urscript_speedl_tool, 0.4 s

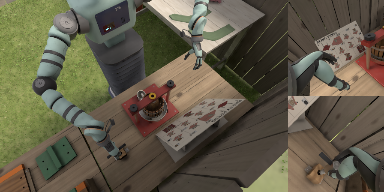R -181 823 89, 0 100 0, 57 0 -82, 21, tips 12 21 104, 18 55 106, 3 54 105. L 223 714 543, -33 92 -20, -52 0 85, 70, tips 13 2 105, 18 -80 106, 3 -81 106. Base. Camera 966, -5 90 43, 100 5 0

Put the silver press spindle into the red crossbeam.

speedl(in_tool([0.088, -0.019, -0.167, -0.01, 0.00, 0.08]), a=5) # right
rq_move(236) # right
set_thumb([0.002, 0.006, -0.003]) # right
set_index([0.000, -0.005, -0.003]) # right
set_middle([0.000, -0.003, 0.000]) # right
speedl(in_tool([0.000, 0.000, 0.000, 0.00, 0.00, 0.00]), a=5) # left
rq_move(33) # left
set_thumb([0.000, 0.000, 0.000]) # left
set_index([0.000, 0.000, 0.000]) # left
set_middle([0.000, 0.000, 0.000]) # left
set_base([0.000, 0.000, 0.000])
